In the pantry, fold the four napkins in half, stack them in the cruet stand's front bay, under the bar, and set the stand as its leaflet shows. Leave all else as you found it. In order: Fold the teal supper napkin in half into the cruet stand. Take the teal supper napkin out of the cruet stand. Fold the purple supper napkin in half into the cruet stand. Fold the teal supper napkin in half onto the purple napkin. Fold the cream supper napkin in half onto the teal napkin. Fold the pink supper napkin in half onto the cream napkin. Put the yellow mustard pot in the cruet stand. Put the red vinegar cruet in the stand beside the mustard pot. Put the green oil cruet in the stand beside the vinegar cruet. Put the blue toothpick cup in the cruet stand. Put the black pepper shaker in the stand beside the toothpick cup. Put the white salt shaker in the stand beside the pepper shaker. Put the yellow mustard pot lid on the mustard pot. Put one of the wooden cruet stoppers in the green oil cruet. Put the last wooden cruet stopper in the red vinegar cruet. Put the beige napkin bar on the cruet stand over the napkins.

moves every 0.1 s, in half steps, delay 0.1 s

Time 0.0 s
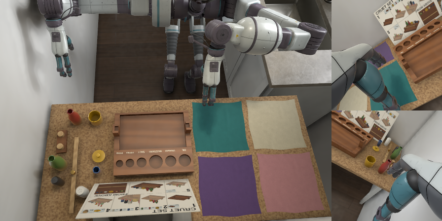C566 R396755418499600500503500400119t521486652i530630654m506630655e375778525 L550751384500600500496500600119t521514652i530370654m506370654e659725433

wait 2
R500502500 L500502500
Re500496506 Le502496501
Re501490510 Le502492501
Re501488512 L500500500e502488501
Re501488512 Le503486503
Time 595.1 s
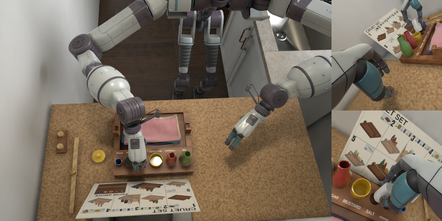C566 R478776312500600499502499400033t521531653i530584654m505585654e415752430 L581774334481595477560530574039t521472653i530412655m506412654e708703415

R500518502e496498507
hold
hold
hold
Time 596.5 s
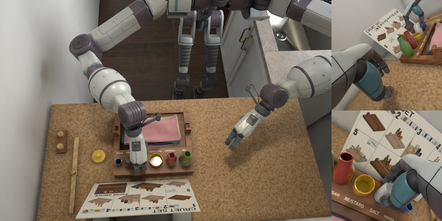C566 R479781312500600499502499400033t521531653i530584654m505585654e415753431 L581774334481595477560530574039t521472653i530412655m506412654e708702415

R500506500
R500506500
R500508500
R500506500
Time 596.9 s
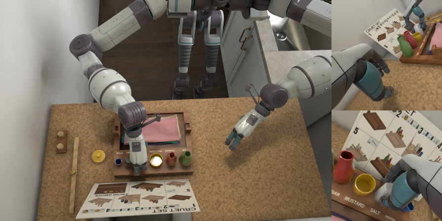C566 R479783312500600499502499400033t521531653i530584654m505585654e415753431 L581774334481595477560530574039t521472653i530412655m506412654e708702415

R500506500
R500506500
R500506502
R500504502
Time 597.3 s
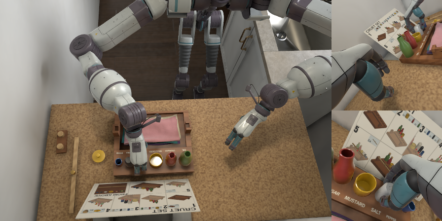C566 R479784312500600499502499400033t521531653i530584654m505585654e415754432 L581774334481595477560530574039t521472653i530412655m506412654e708702415

R500504500
R500504500
hold
R500502500
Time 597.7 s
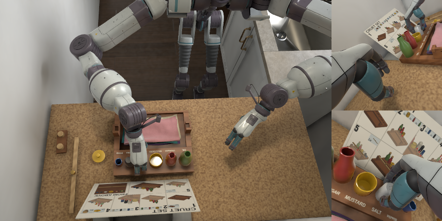C566 R479785312500600499502499400033t521531653i530584654m505585654e415754432 L581774334481595477560530574039t521472653i530412655m506412654e708702415

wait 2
Rt500508498i500495499m501497499
Rt501500500i500499500m500499500
Rt500499500i500501500m500501500
hold
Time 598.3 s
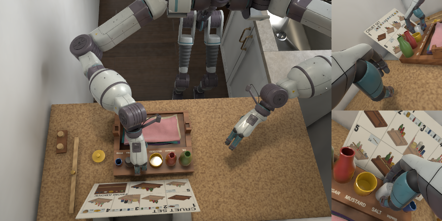C566 R479785312500600499502499400036t522529653i530586655m505586654e415754432 L581774334481595477560530574039t521472653i530412655m506412654e708702415

Rt500499500i500501500m500501500
R500502500i500501500m500501500
Rt500495500i500505500m500505500
Rt500492500i500509500m500510500
Rm500508500
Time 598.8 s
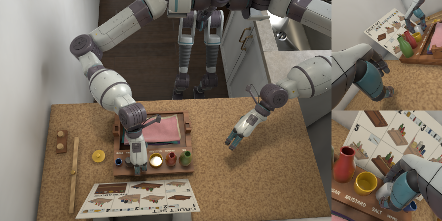C566 R479785312500600499503499400046t521525653i530591655m505591654e415754432 L581774334481595477560530574039t521472653i530412655m506412654e708702415

Rt500496500
hold
Rm501500500
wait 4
R500494500
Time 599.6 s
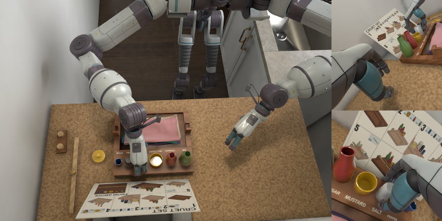C566 R479785312500600499502499400055t521520653i530595655m506596654e415754432 L581774334481595477560530574039t521472653i530412655m506412654e708702415

R500486500
R500474500
R500464502
R499452502
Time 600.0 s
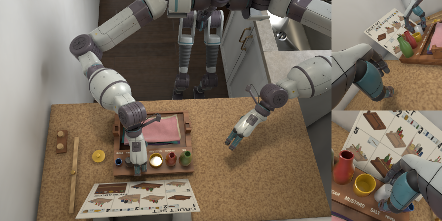C566 R479781312500600499502499400055t521520653i530595655m506596654e415753431 L581774334481595477560530574039t521472653i530412655m506412654e708702415

R492446502
R472460505
R452482508
R440498509e474480535
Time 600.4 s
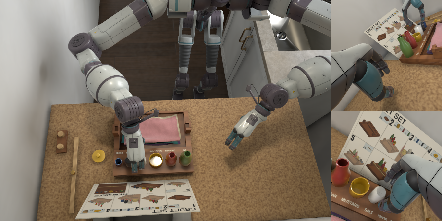C566 R474773314500600499502499400055t521520653i530595655m506596654e413749433 L581774334481595477560530574039t521472653i530412655m506412654e708702415

R436500508
R436500508
R437502506
R438502507
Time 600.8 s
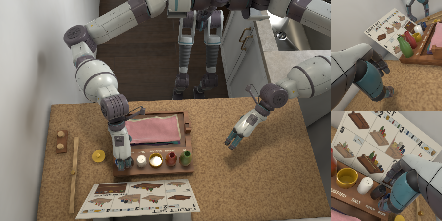C566 R461773315500600499503499400055t521520653i530595655m506596654e408746440 L581774334481595477560530574039t521472653i530412655m506412654e708702415

R436502508500500498500
R437508512
R439516513
R441522513
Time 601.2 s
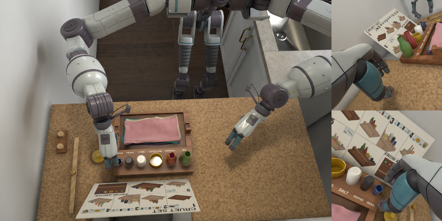C566 R447774318501600499503499400055t521520653i530595655m506596654e404743448 L581774334481595477560530574039t521472653i530412655m506412654e708703415

R445524512
R445530512
R450534513
R453540510e488486528
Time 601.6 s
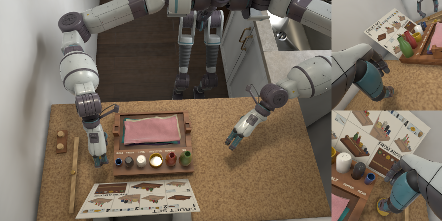C566 R436780321501600499503499400055t521520653i530595655m506596654e401742455 L581774334481595477560530574039t521472653i530412655m506412654e708703415

R458544506
R468542504
R480538503
R486526501
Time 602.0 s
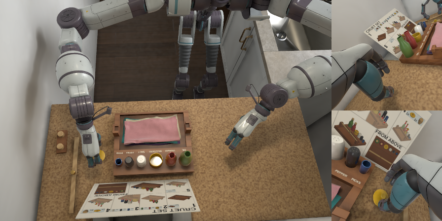C566 R429789322501600499503499400055t521520653i530595655m506596654e400741458 L581774334481595477560530574039t521472653i530412655m506412654e708703415

R492518502
R496508501
hold
hold
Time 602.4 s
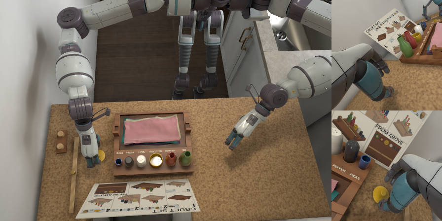C566 R428791322500600499503499400055t521520653i530595655m506596654e400741459 L581774334481595477560530574039t521472653i530412655m506412654e708702415

hold
Rt500502500i500498500m500498500
R500506500t500505500i500495500m500495500
R500510500t500505500i500492500
R502512500t500505500i500495500m500495500
R502512500t500504500i500495500m500495500
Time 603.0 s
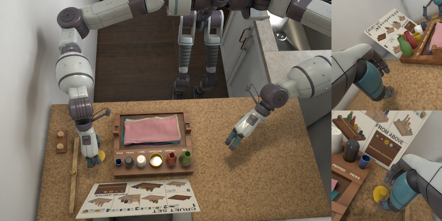C566 R428792322500600499503499400045t521525653i530589655m506591654e400741459 L581774334481595477560530574039t521472653i530412655m506412654e708702415

R500514500t500504500i500497500m500495500
R500512500t500504500
R500512500t500504499i500498499
R500512500t500501500i500499500
